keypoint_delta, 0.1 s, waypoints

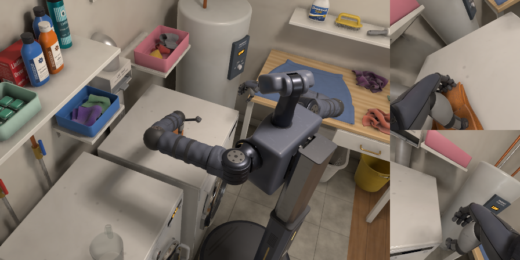R 340 1238 1499, -24 97 8, -58 -21 79, 42, tips 15 19 124, 21 75 125, 4 75 125, -13 76 122, -27 78 109. L -7 1348 1314, 1 100 -2, 8 -2 -100, 78, tips 15 2 123, 21 -91 125, 4 -90 125, -13 -90 122, -27 -90 109. Base. Camera 2224, 4 71 70, 100 -6 0

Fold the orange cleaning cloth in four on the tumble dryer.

R500500500498499503503500496t500500500i500500500m500500500r500500500l500500500 L495486483510501521513499485t500485501i500508500m500504500r500507500l500505500 B500500500
